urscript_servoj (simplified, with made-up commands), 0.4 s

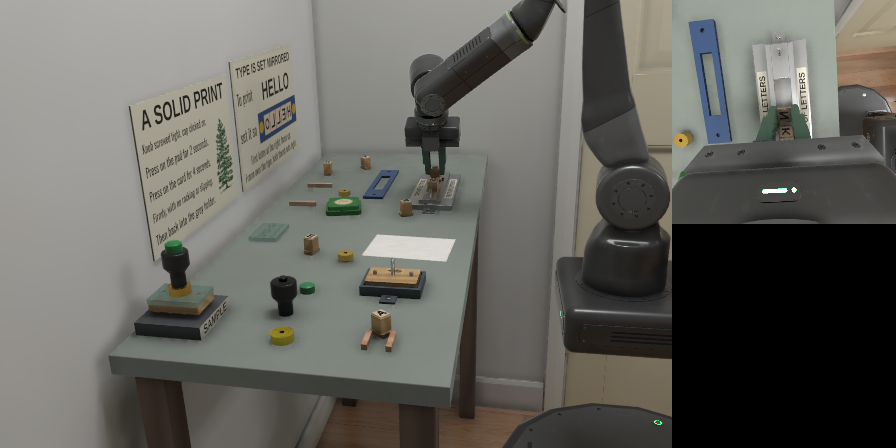R joints 8 20 106 -28 54 100, 427 -196 59, -1 -39 -92, -100 2 0, 19. Torso joints 295. Base. Camera 289 1219 441, 24 -91 -33, -97 -23 -6
servoj([0.1396, 0.3565, 1.8550, -0.4955, 0.9447, 1.7516])
rq_move(210)
set_torso([0.295])
set_base([0.000, 0.000, 0.0000])

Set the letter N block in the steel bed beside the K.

servoj([0.1213, 0.3561, 1.8624, -0.4962, 0.9455, 1.7716])
rq_move(219)
